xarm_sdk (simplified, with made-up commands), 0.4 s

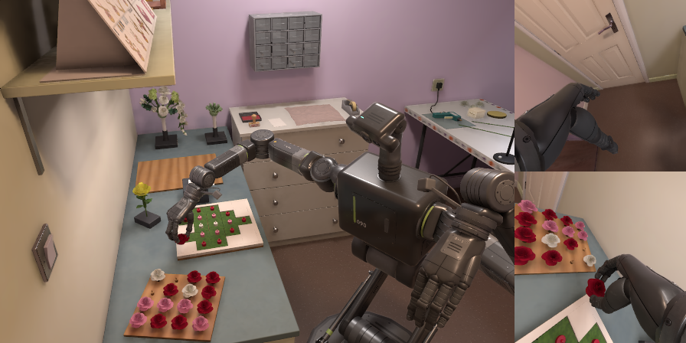R 493 -514 111, 14 2 -99, 99 10 14, 33, tips 15 22 125, 24 70 125, 7 71 125, -10 41 58, -21 41 52. L 453 329 420, 0 0 -100, -100 0 0, 96, tips 15 12 123, 21 -106 124, 4 -106 125, -13 -107 122, -28 -104 102. Base. Camera 1027 518 973, -58 -66 -48, -75 67 -3
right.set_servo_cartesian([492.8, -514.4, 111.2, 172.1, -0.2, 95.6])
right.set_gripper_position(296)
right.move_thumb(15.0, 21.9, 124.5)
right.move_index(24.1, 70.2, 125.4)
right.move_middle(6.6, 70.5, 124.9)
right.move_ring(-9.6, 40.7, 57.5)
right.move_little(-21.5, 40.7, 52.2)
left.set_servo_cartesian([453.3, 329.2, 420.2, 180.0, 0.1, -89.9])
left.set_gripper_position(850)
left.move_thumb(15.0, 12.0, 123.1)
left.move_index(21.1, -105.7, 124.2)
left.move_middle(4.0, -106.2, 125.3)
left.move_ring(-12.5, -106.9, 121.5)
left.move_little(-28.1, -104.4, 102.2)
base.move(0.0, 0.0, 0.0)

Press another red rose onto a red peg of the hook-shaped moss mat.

right.set_servo_cartesian([421.8, -586.9, 110.3, 172.1, -0.1, 97.2])
right.set_gripper_position(169)
right.move_thumb(15.9, 34.3, 121.6)
right.move_index(22.4, 63.3, 123.4)
right.move_middle(6.4, 64.4, 123.1)
right.move_ring(-10.5, 42.3, 55.9)
right.move_little(-21.1, 40.7, 52.0)
left.set_servo_cartesian([453.0, 329.1, 420.3, 180.0, 0.0, -89.9])
